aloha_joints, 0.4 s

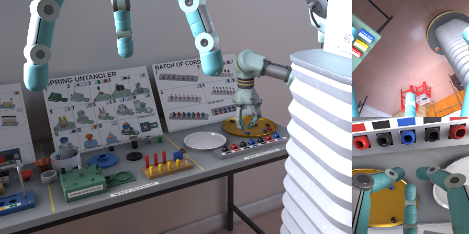R joints -31 28 50 111 91 -132 40, 131 -558 72, 0 0 -100, 94 -34 0, 19, tips 0 -18 146, 15 9 146, -15 9 146. L joints 122 37 -109 80 -105 118 -90, 538 260 497, 0 0 -100, 0 -100 0, 142, tips 0 82 147, 71 -41 147, -71 -41 147. Torso joints 471. Base. Camera 536 581 553, -12 -93 -34, -99 15 -5
[2.138, 0.650, -1.905, 1.393, -1.836, 2.063, -1.577, 1.00, 0.000, 0.082, 0.147, 0.071, -0.041, 0.147, -0.071, -0.041, 0.147, -0.540, 0.490, 0.878, 1.940, 1.593, -2.304, 0.689, 0.14, 0.000, -0.018, 0.146, 0.015, 0.009, 0.146, -0.015, 0.009, 0.146, 0.471, 0.000, 0.000, 0.000]

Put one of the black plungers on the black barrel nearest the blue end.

[2.137, 0.649, -1.906, 1.391, -1.836, 2.063, -1.578, 1.00, 0.000, 0.082, 0.147, 0.071, -0.041, 0.147, -0.071, -0.041, 0.147, -0.554, 0.530, 1.126, 1.632, 1.530, -2.219, 0.397, 0.14, 0.000, -0.018, 0.146, 0.016, 0.009, 0.146, -0.016, 0.008, 0.146, 0.470, 0.000, 0.000, 0.001]
